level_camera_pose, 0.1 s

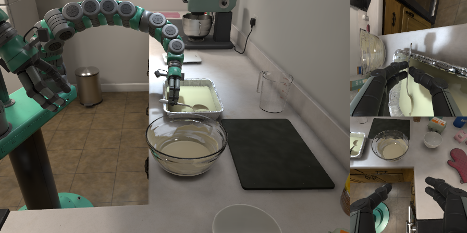R -257 298 596, 58 82 1, 10 -6 -99, 70, tips 0 -44 146, 12 43 147, -12 43 147. L -1 547 1046, -4 64 -77, -13 76 64, 0, tips 0 7 144, 12 -8 146, -12 -9 146. Camera 597, 1 51 86, 100 -2 0
R436574399558582501510494401070t500500500i500500500m500500500 L500637512496564423487576564000t500500500i500500500m500500500

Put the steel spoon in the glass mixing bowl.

Lt500493497i500509497m500507497
